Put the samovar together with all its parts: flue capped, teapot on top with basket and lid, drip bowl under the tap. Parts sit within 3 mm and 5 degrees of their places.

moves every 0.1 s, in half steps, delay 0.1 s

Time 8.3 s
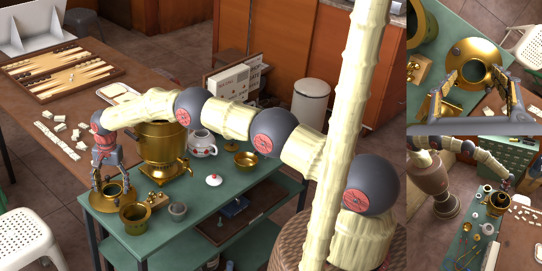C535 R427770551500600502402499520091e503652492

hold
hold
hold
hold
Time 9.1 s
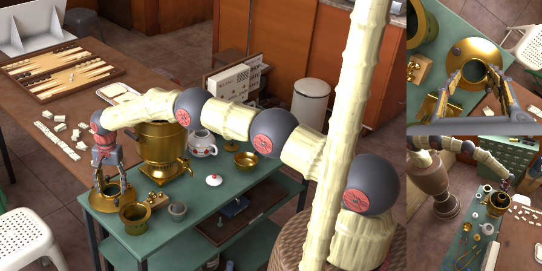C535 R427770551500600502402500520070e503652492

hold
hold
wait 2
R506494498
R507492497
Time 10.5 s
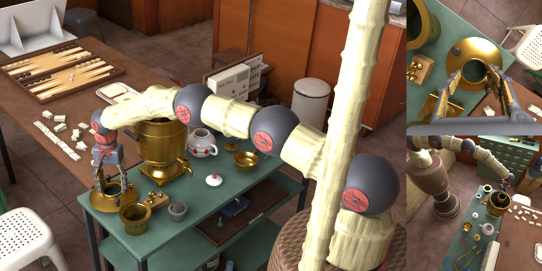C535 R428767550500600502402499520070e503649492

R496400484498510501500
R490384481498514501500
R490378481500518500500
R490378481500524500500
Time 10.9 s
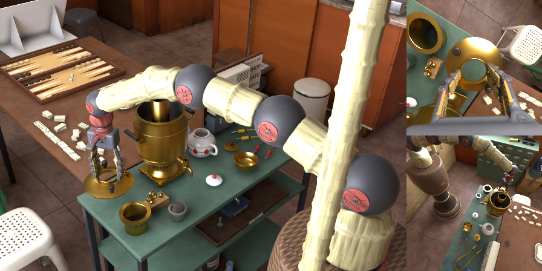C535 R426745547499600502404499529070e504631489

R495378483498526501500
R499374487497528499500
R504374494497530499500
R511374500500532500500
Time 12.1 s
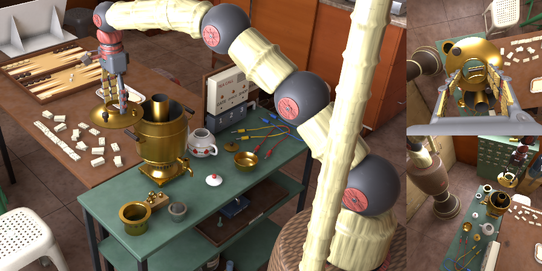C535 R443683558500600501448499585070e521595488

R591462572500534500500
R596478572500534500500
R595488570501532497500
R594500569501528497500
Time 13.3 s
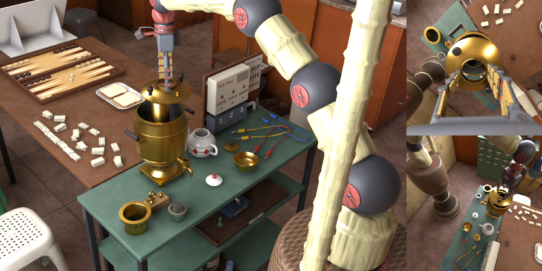C535 R476681585501600501486499599070e537592500

R497498497
R485504495
R476514495
R476522495
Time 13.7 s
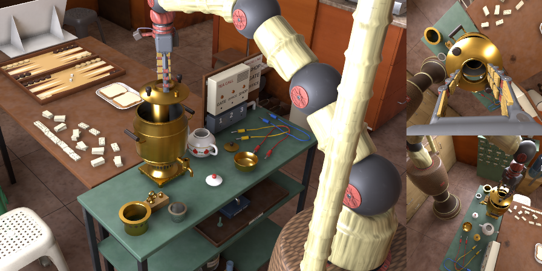C535 R474682585501600501486499599070e536594500

R485530495
R495534498
R504540498
R506542498
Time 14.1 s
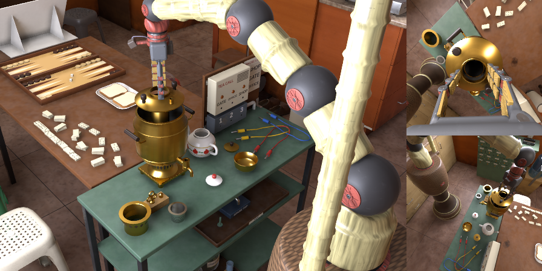C535 R471690584501600501486499599070e533598501

R506538498
R503528497
R501518497
R504514498
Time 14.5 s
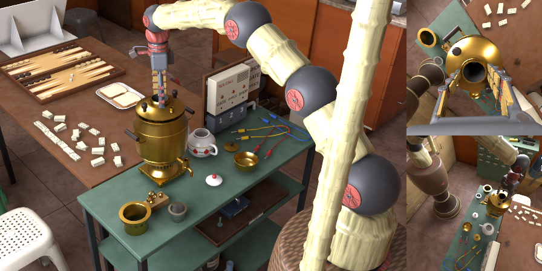C535 R471698584501600501486499599070e532600502

R504508498
hold
R504496498
hold
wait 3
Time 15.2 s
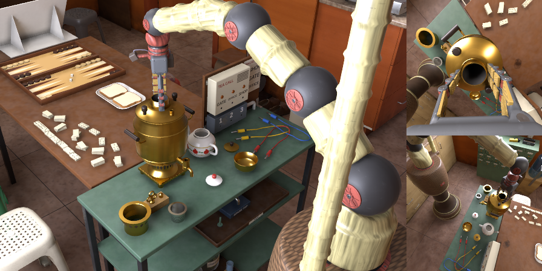C535 R471700584501600501486499599070e532601502

R504496498
hold
R504498498
hold
hold
R504498498500500500513
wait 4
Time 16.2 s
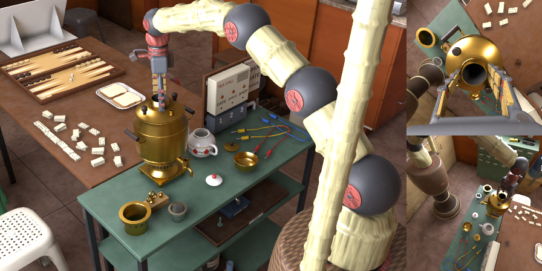C535 R471700584501600501486499599078e532602503

hold
hold
hold
R504478498
R503458497
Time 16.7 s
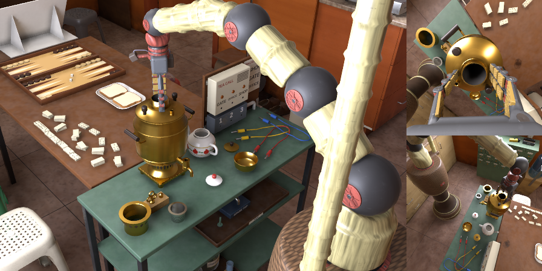C535 R471700584501600501486499599083e532602502

R501438493503496501500
R499436483500492500460
R492440456500484500460
R485456428498478501460
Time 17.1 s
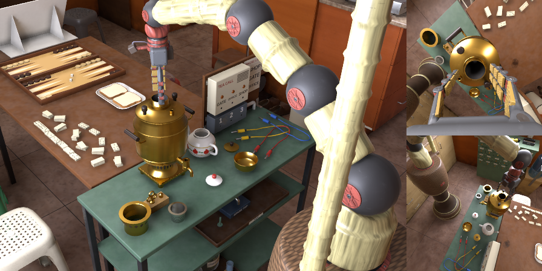C535 R470691583501600502483498599083e533597500

R479482405499470503500
R481508395499468503460
R483540399498468501460
R488562410498472501462
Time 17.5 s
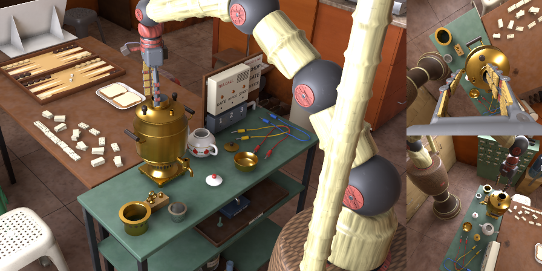C535 R466687566500600502465498594062e534586489

R492582425498474501500
R496592439498478501500
R500598450500482500500
R503604455500484500500
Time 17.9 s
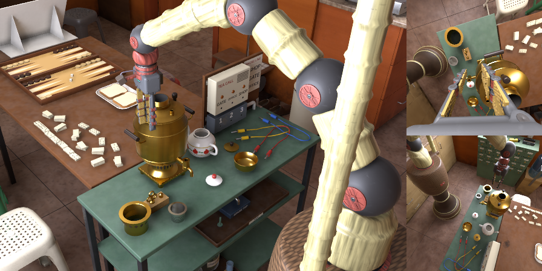C535 R463702551499600501448499586036e531585484

R504606464500486500500
R506608467500486500500
R506608473500488500500
R507608475501490502500
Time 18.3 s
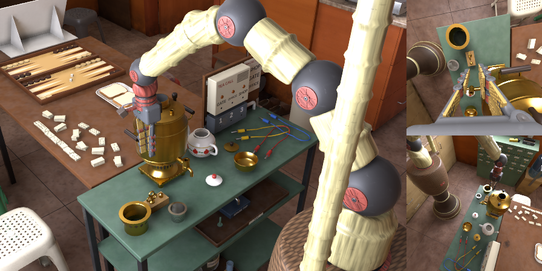C535 R463724543500600501440499580024e526592485

R507606480501490502500
R507598482503490501500
R505578487502492499500
R505556491500494500500
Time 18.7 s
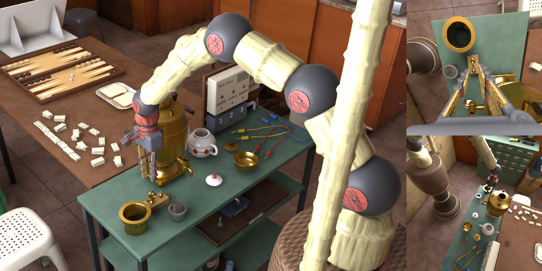C535 R464746539500600501434499575024e520603488

R503526497501496502500
hold
Re487504510
R504496498
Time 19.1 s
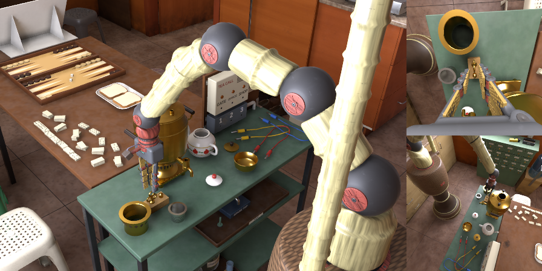C535 R464754538500600502432499573024e518608489

hold
hold
hold
R502494499
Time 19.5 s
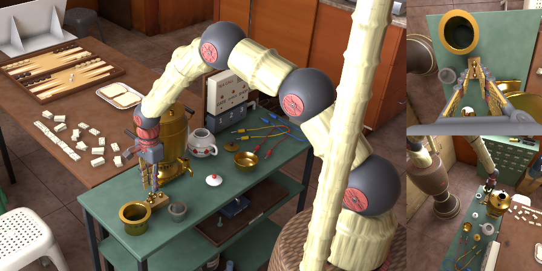C535 R464754538500600502432499573024e518608489

R500494500
R500494500
hold
hold
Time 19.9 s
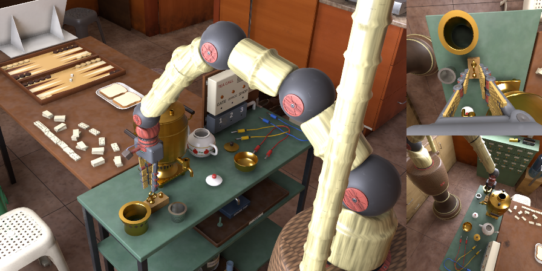C535 R464754538500600502432499573024e518608489

R504514498
R504530498500502500500
R504544498
R503542501500502500500
R504540498
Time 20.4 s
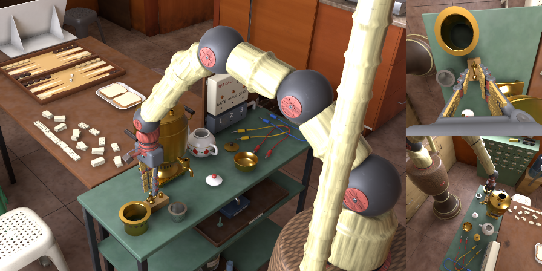C535 R464759538500600501432499574024e517612490

R504534498
R504518498
hold
hold
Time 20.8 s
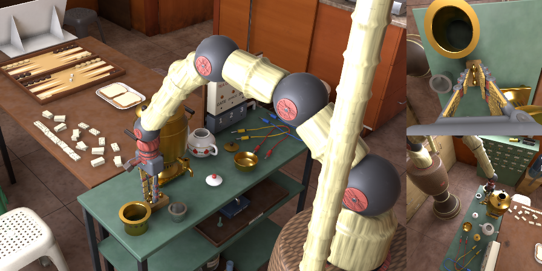C535 R464767538500600501433499574024e515617492

R502496499500500500476
hold
hold
hold
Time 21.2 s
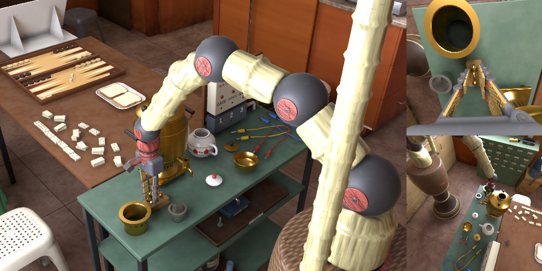C535 R464767538500600501433499574024e515618492

hold
hold
R504496498
hold
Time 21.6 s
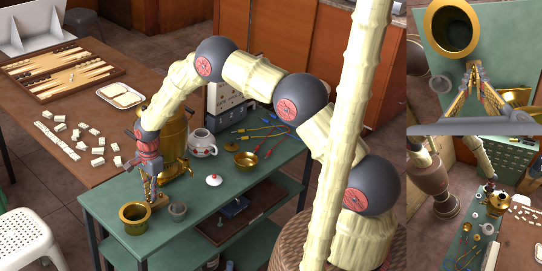C535 R464767538500600501433499574006e515617492

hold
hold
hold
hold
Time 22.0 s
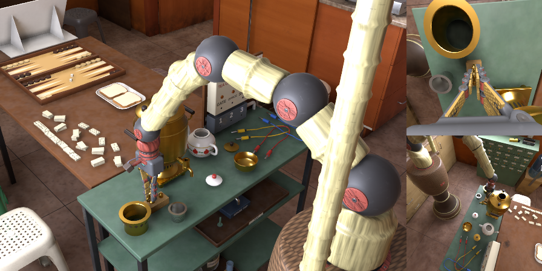C535 R464767538500600501433499574005e515617492

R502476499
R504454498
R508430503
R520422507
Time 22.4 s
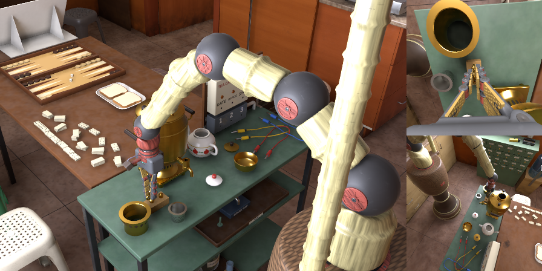C535 R463763538500600502433499574006e516614491

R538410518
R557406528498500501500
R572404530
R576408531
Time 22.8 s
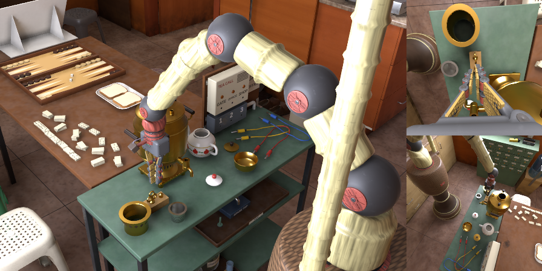C535 R472744542499600502433498574000e527597490

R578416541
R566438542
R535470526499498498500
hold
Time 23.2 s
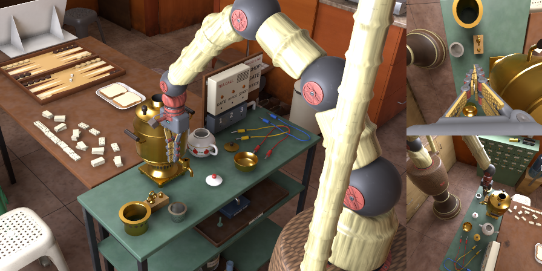C535 R485731549499600501433498574000e535589490

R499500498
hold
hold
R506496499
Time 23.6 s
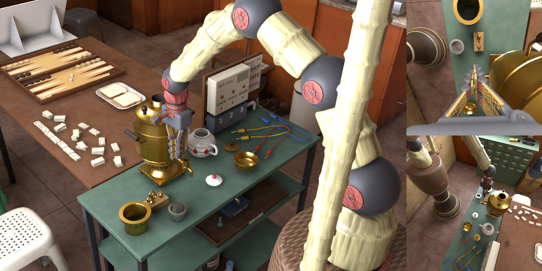C535 R485730550500600501432499573000e536589490

R502496499
R496494495
R485500489500500500524
R470516480
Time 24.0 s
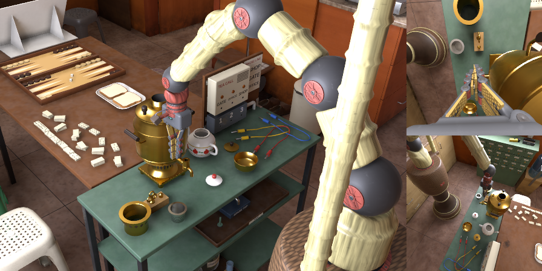C535 R485730549500600501432499573000e535589490

R456538473
R444558465
R440570462
R441574464
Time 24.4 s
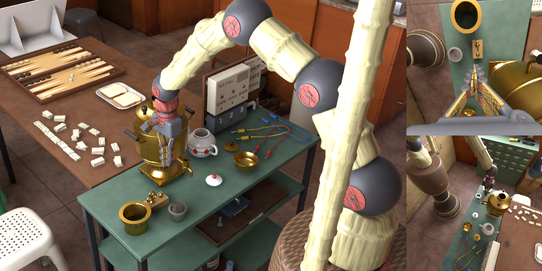C535 R475739544500600501432500573003e526598489

R448568470
R462554477
R476536484
R491516493
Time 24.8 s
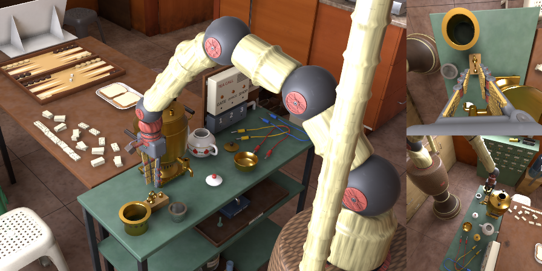C535 R465751539501600501432500573024e520606489

hold
hold
R502512499
R502530499
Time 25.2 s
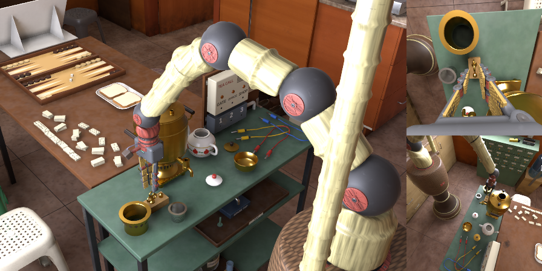C535 R464754538500600501432499573024e518608489

R502544499
R500542500
R502538499
R504534498
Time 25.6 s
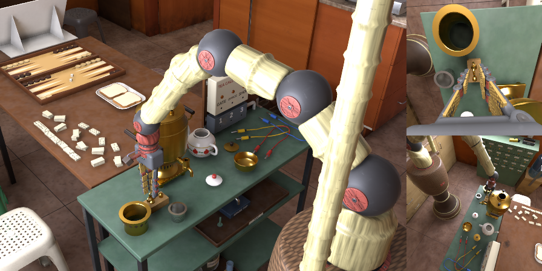C535 R463762538500600501432500573024e516614491

R502518499
hold
hold
R504496498500500500476
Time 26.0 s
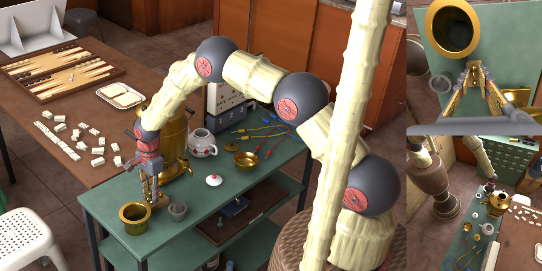C535 R463767538500600501432499573024e515617492

hold
hold
hold
hold
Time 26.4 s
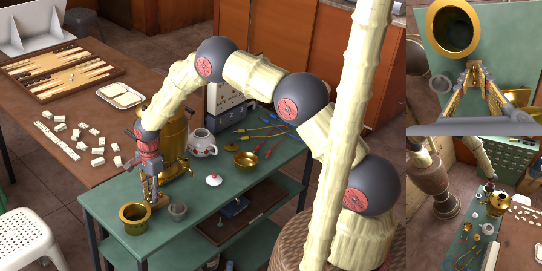C535 R463767538500600501432500573022e515618492

hold
hold
hold
hold
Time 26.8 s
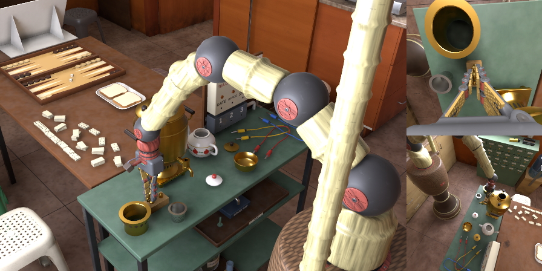C535 R464767538500600501432499573006e515618492

hold
hold
hold
R502476499
